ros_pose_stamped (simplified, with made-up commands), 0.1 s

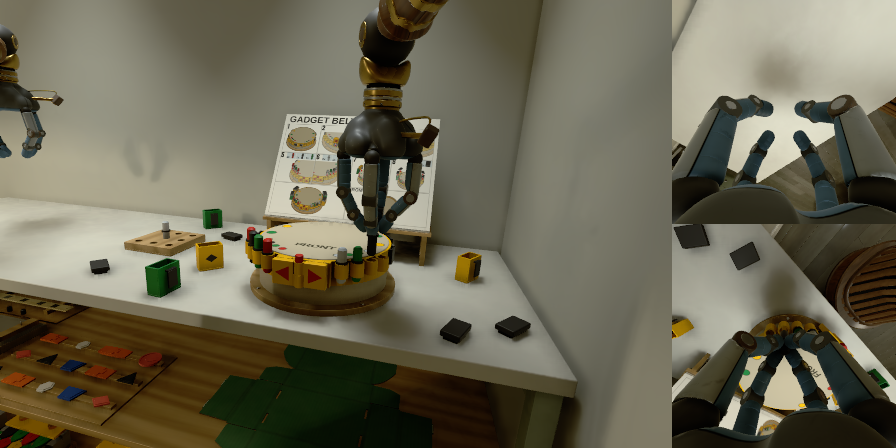R 439 -514 162, 0 0 -100, 5 100 0, 10, tips 0 -14 178, 15 0 179, 0 15 179, -15 0 178. L 640 517 217, 0 0 -100, 0 -100 0, 50, tips 0 35 179, 34 0 178, 0 -35 179, -35 0 179. Base. Camera -138 -578 303, 95 21 -25, 23 -97 4
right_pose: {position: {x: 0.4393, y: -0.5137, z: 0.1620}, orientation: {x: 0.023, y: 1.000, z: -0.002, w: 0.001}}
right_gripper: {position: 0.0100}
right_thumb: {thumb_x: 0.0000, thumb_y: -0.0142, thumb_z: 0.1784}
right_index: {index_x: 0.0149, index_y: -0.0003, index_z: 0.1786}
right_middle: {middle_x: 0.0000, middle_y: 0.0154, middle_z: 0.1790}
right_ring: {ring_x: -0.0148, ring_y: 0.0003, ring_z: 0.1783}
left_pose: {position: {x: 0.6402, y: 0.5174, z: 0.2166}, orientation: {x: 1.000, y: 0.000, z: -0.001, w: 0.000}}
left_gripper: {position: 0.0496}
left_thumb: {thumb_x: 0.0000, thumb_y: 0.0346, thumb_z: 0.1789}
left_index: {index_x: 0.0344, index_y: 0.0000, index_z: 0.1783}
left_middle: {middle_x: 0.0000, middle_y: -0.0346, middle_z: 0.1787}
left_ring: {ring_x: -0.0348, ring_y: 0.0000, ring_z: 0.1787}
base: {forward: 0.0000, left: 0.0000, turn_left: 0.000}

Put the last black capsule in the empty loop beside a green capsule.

right_pose: {position: {x: 0.4396, y: -0.5136, z: 0.1622}, orientation: {x: 0.023, y: 1.000, z: -0.002, w: 0.001}}
right_gripper: {position: 0.0000}
right_thumb: {thumb_x: 0.0000, thumb_y: -0.0025, thumb_z: 0.1715}
right_index: {index_x: -0.0028, index_y: -0.0003, index_z: 0.1678}
right_middle: {middle_x: 0.0000, middle_y: -0.0037, middle_z: 0.1677}
right_ring: {ring_x: 0.0012, ring_y: 0.0003, ring_z: 0.1692}
left_pose: {position: {x: 0.6406, y: 0.5175, z: 0.2163}, orientation: {x: 1.000, y: 0.000, z: -0.001, w: 0.000}}
left_gripper: {position: 0.0499}
left_index: {index_x: 0.0347, index_y: 0.0000, index_z: 0.1785}
left_middle: {middle_x: 0.0000, middle_y: -0.0349, middle_z: 0.1784}
left_ring: {ring_x: -0.0351, ring_y: 0.0000, ring_z: 0.1785}
base: {forward: 0.0000, left: -0.0001, turn_left: 0.001}
